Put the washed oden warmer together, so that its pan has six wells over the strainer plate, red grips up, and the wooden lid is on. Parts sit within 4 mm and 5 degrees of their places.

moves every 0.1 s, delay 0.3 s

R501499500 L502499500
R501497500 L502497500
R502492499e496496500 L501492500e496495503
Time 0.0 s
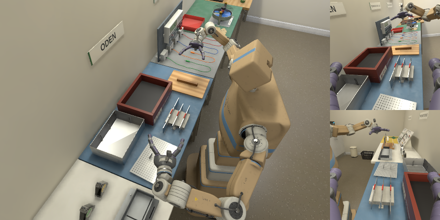C550 R543709539468507406405501532126t500426646i500574647e617723585 L502710386504507600599516495126t500575646i500426647e560714312

R502486499e494491500 L501486500e495489504
R501481500e494485500 L502481499e495484504
R501477500e494482500 L502477499e494482504
R502475499e494481500 L502476500e494481504
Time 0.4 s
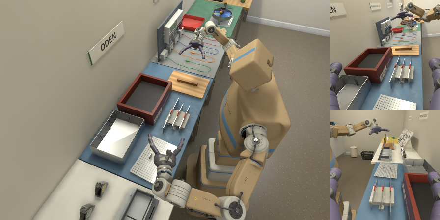C550 R543707539468507406405501532126t500426646i500574647e617723585 L502708386504507600599516495126t500575646i500426647e560713313

R502476499e496480500 L502477500e495480504
R501478499e497480500 L502478500e497479503
R501478499e497479500 L501478500e497479503
R502480500e497481500 L501480500e497480503
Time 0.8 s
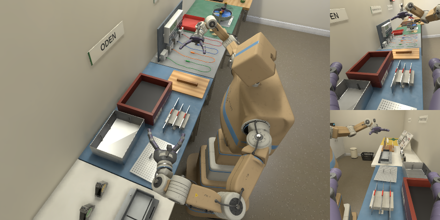C550 R543697539468507406405501532126t500426646i500574647e614716585 L503699386504507600599516495126t500575646i500426647e558706314

R502481500e498481500 L502481500e497481503
R501480499e498480500 L502480500e497480502
R501478499e497479500 L502479500e497479502
R502477499e497479500 L502477500e497479503
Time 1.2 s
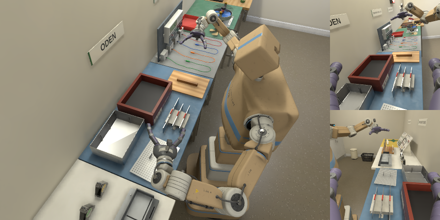C550 R543689539468507406405502533126t500426646i500574647e613707585 L502690386504507600599516495126t500575646i500426647e557697315

R502477499e497479500 L502477500e497478503
R501478499e497479500 L501478500e497478503
R501479500e497480500 L501479500e497480503
R502479500e497480500 L502479500e497481503
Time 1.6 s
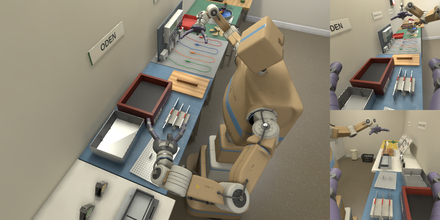C550 R543678539468507406405501532126t500426646i500574647e612697584 L503679386504507600599516495126t500575646i500426647e556686316

R502479499e498480500 L502479499e497480503
R502481499e500480500 L502481499e496481503
R501485499e501481500 L502485500e497484503
R501491500e500488500 L502491500e497490503
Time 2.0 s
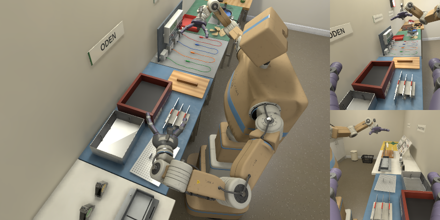C550 R543670539468507406405501533126t500426646i500574647e611689584 L502671386504507600599516495126t500575646i500426647e555678317

Re500495500 L502497500e497497503
hold
R502498499
hold
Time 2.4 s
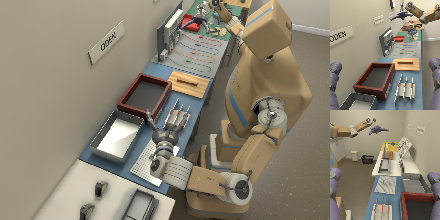C550 R543666540468507406405502533126t500426646i500574647e611684584 L502667386504507600599516495126t500575646i500426647e555674317

hold
B501503498
B504513493
B509527486
B513539480
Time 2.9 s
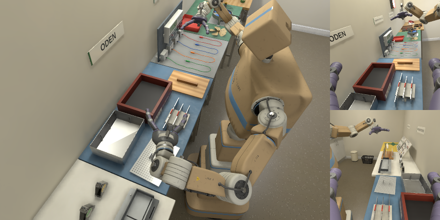C550 R543666539468507406405502533126t500426646i500574647e611684584 L502667386504507600599516495126t500575646i500426647e554674318

B517548475
B519555471
B519555471
B519554471
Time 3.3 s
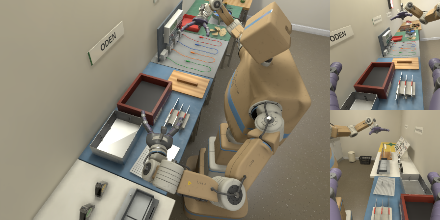C550 R542666533464507407407502536126t500426646i500574647e612684574 L496667381508507599598516491126t500575646i500426647e546673310

B517547475
B513538480
B508525487
B504512493
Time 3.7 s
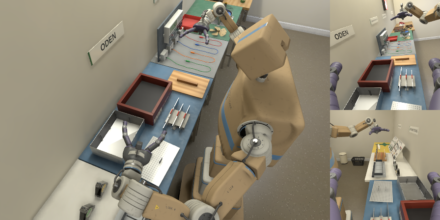C550 R539666515456507410410502544126t500426646i500574647e613684551 L480667368517507598597516482126t500575646i500426647e524674294

hold
hold
hold
hold
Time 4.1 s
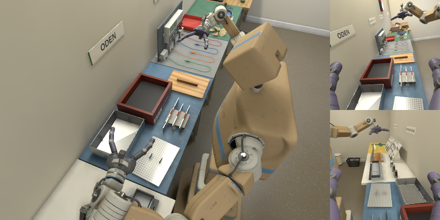C550 R537666506452507412412501548126t500426646i500574647e613684539 L472667361521507598596516478126t500575646i500426647e512674286

hold
hold
hold
hold
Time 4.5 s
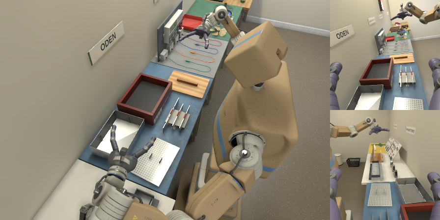C550 R538666507452507412412502548126t500426646i500574647e613684539 L473667363521507597596516478126t500575646i500426647e512674286

R491506502500501500500t500510500i500490500e502493501 L496509504500499500500t500489500i500511500e499502501
R479515504501503499500t500512500i500488500e499492503 L490520509499497499500t500488500i500512500
R469523505502507497500t500511500i500489500 L485528512497492497500t500489500i500511500
R463527504503511496500t500508499i500490499 L483532513495487496500t500492499i500510499
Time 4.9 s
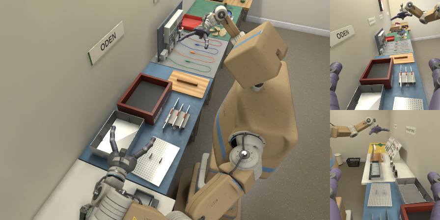C550 R537666507452507412412501548126t500426646i500573647e613683540 L472667363521507598596516478126t500574646i500426647e512674286

R461529502504514495500t500506500i500489500 L484532513495485495500t500494500i500511500
R462530500505517494500t500505500i500489500 L485530513495484495500t500495500i500511500
R463531497505518493500t500506500i500488500 L485529512494483495500t500494500i500512500
R463532495505518493500t500507500i500489500 L485530512494483495500t500493500i500512500
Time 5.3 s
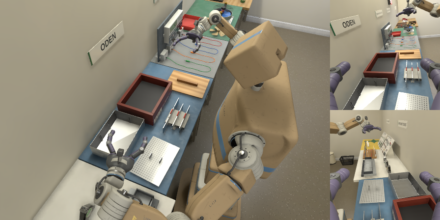C550 R525676509445511417417503555104t500439646i500560647e611683540 L466679368511511599599512488104t500561646i500440647e513681287

R463532493506518494500t500508500i500489500 L485530513494483495500t500492500i500512500
R464532490506518494500t500508500i500488500 L484529513494483495500t500492500i500512500
R465532488505518493500t500508500i500488500 L484529513494483495500t500492500i500512500
R466533486505518493500t500508500i500488500 L485530514494484495500t500492500i500512500
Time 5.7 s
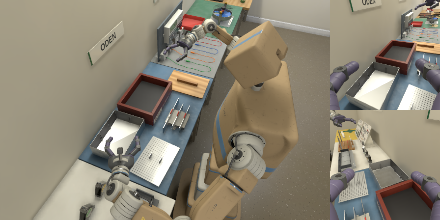C550 R508690509429523433432506573082t500447646i500546647e608691538 L458693374489519598599504511082t500553646i500454647e518692287

R466534484505518494500t500508500i500488500 L485530514494484495500t500492500i500512500
R467533482505518494500t500511500i500488500 L485529514494484495500t500489500i500511500
R468534479505518493500t500512500i500494500 L485530514494483495500t500488500i500505500
R470533477506518493500t500512500i500495500 L485530514494483495500t500488500i500504500
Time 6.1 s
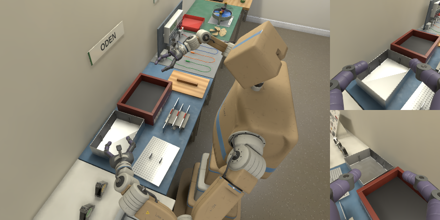C550 R492705505418535455454506588059t500457646i500533647e600699534 L450706380468529590594498534059t500543646i500468647e519699291

R471533475506518493500t500512500 L485530514494484495500t500491500i500501500
R471533473506518494500t500507498i500487496 L484530515494484495500t500493498i500514496
R473532470505517494500t500504500i500499500 L484529515494484495500t500496500i500501500
R475532468505517493500e468515463 L484529515494483495500t500492498i500511497
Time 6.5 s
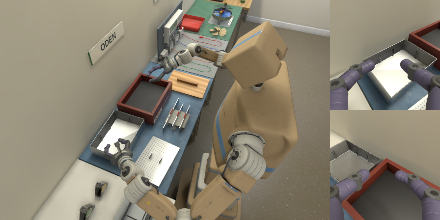C550 R476722496413547482481502598033t500472646i500522647e583713522 L441722386449541575581495558034t500528646i500477647e518708300

R478532467505517493500t500501501e465502471 L485529515494484495500t500484495i500518492
R479533465505517493500e457492473 L485530515494484495500t500500501i500496501
R481533464506517493500 L484529515493484495500t500505502
R482531464506517494500i500501500 L484529516493484495500i500485505
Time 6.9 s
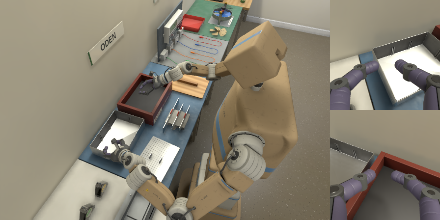C550 R463737485417556507505495600025t500478646i500519647e569719507 L433736392436551558565494576017t500520645i500486645e516713313

R484528464505514495500 L484530516494485496500i500493502e489494541
R486525464504511497500 L484530516495488497500
R491518471502506498500 L486523512497492499500
R496511479501503499500 L491516508498496500500
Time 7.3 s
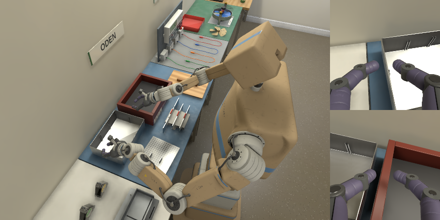C550 R456750472427562528526487596025t500478646i500520647e554715495 L427748398431560540548497588022t500520646i500482646e514715326

R500505488 L496506505
hold
hold
hold
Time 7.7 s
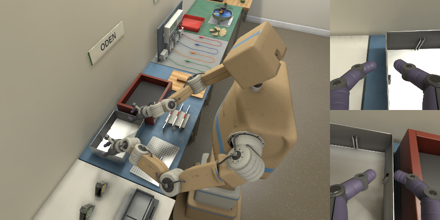C550 R451760460433563538535482592026t500478646i500521647e546711476 L420759402429564528536500593025t500521646i500479647e511712339

hold
hold
R502498501 L502497500
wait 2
R502498500
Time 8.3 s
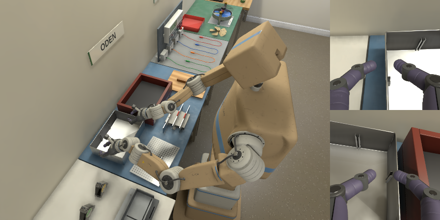C550 R451760459433563538536482592026t500478646i500521647e545711475 L420760403428564527536500593025t500521646i500479647e511712340

hold
Rt500504500i500496500 Lt500496500i500504500
Rt500507498i500490497 L499505502t500494498i500510497
Rt500504500i500496500 L496513503t500497500i500503500
Rt500509497i500488496 L496516502500500500500t500492498i500512496
Rt500499501i500502501 L500516501t500500501i500498501
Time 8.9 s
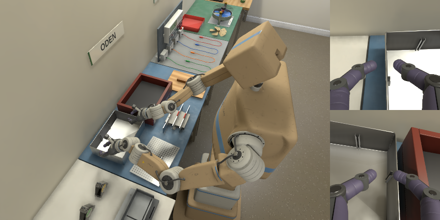C550 R451760459433563538536482592019t500482646i500518646e545711475 L419761403428564527536500593019t500518646i500483646e511711341

L502512500
L502509499500500500500t500499501i500500502
L502506500t500497501
L502503500t500496500
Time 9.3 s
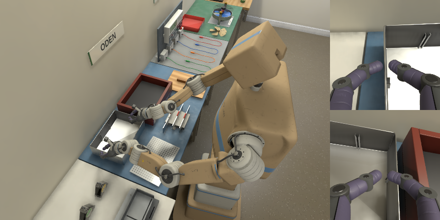C550 R451760459433563538536482592010t500486645i500512645e545711475 L418768404428564527536500593010t500514645i500488645e511711346

L502500500t500495500i500505500
L502498499t500495500i500505500
L501498496t500495500i500505500
L500498492t500500501i500505500
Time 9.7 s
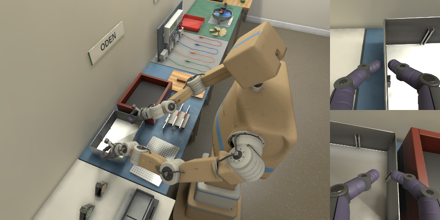C550 R451760459433563538536482592017t500483646i500516646e545711475 L418771404429564528536500593006t500511646i500489646e511710348

L498498487t500490495i500513494
R501499500 L496498484t500478488i500527483
R499505502 L496499485t500468479i500537470
R497513503 L498498490t500470481i500536472
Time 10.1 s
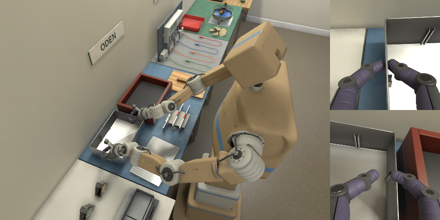C550 R451760459433563538536482592017t500483646i500516646e545711475 L418771403429564528536500593001t500511647i500494647e511710348

R498516503 Lt500470481i500536472
R500516502 L502498498
R502512500
R502508500t500505500i500496500
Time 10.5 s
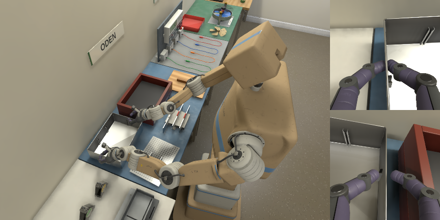C550 R450765460433563538536482592017t500483646i500516646e545712472 L415771398429564528536500593000t500509646i500496645e511710344

R502505500
R502504501t500506500i500495500
Rt500505500i500495500
Rt500505500i500495500
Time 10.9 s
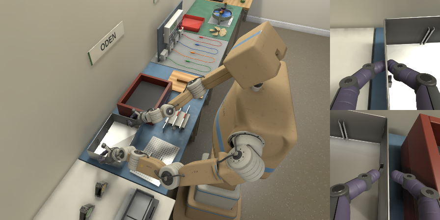C550 R449770460433563538536482592013t500485646i500515646e546712469 L415771397429564528536500593000t500509646i500496645e511710344

Rt500505500i500495500
Rt500503498i500496498
Rt500511494i500483491
Rt500520487i500468480
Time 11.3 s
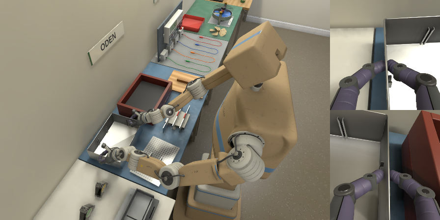C550 R450771460433563538536482592002t500492646i500510647e546712468 L415771397429564528536500593000t500509646i500496645e511710344

Rt500526482i500461471
Rt500525483i500462472
R502497499t500525484
R502496499 L504497499
hold
Ri500462472
hold
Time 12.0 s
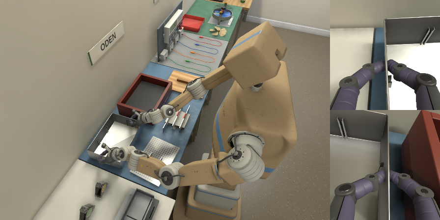C550 R450771460433563538536482592000t500495644i500508645e546712468 L415771397429564528536500593000t500509646i500496645e511711344

hold
R502486500500499501500 L503487501
R502474502 L503475501500499500500e495496490
R500464505500497500500e497495524 L505463503500498500500e495496488
R499460508500496500500e497493526 L508459504500497500500e497497491
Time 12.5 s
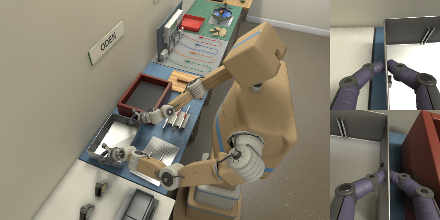C550 R450769460432563538535482592000t500495644i500508645e546712470 L416770397429565527536500593000t500508646i500496645e511711342

R500457510500496501500e499493522 L510457505500496501500e497497496
R500458510500496500500e500494519 L510457506500495501500e497495500
R500459510500495500500 L510457506501495500500e496494503
R500462509500496500500 L509462506501496500500
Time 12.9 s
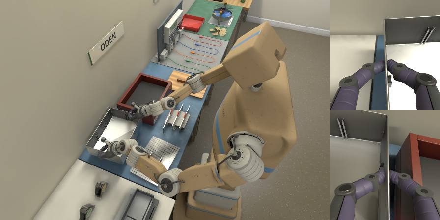C550 R449757462431563535532483593000t500495644i500508645e546711479 L418757398428565525533500595000t500508646i500496645e510711338

R501469507500497501500 L507468505500497501500
R502478505 L506476503
R503486502 L505485501
hold
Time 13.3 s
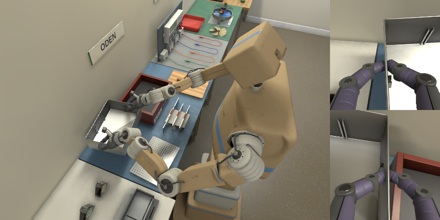C550 R449740466429563530525483595000t500495644i500508645e547709487 L422740400426564520526500597000t500508646i500496645e509710337

L501497500
hold
hold
hold
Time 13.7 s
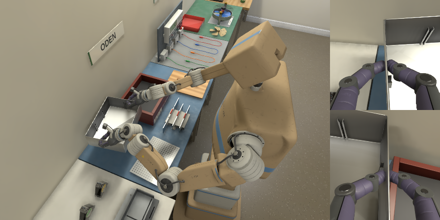C550 R449737467428563530525483595000t500495644i500508645e547709488 L422737401426564520526500597000t500508646i500496645e509710338

Lt500471482i500537471 B499494498
B497483495
B495471491
B493460488
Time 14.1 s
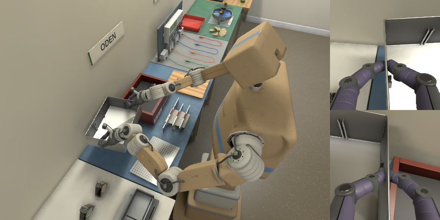C550 R449737467429563530525483595000t500495644i500508645e547709489 L422737401426564520526500597000t500508646i500496645e509710339

L504496504 B491452485
B489445483
B488441482
B489440482
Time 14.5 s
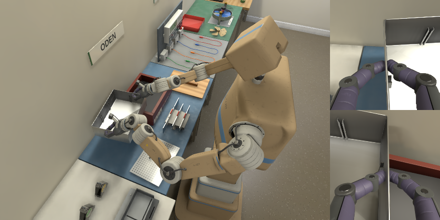C550 R459737488430563533529483594000t500495644i500508645e558710506 L430737423427564522529500596000t500508646i500496645e514709357

B489441482
B489446483
B491452485
B493461488
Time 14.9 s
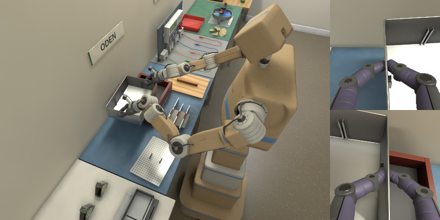C550 R475737518431563536534483593000t500495644i500508645e574709530 L443737455428564526534500594000t500508646i500496645e524710384

Rt500524485i500461471 B494470491
B497484495
R500497496
hold
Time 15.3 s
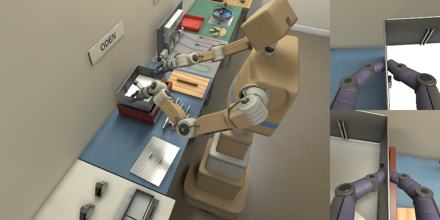C550 R487737538433563539537483591000t500495644i500508645e585709544 L452737475429564529537500593000t500508646i500496645e529710400

hold
hold
L504496502500500500500
hold
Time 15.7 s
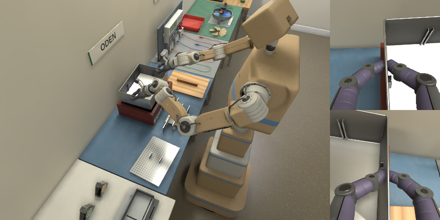C550 R488737540433563539537483591000t500495644i500508645e588709548 L453737477429564529538500593000t500508646i500496645e531710404

hold
hold
hold
hold
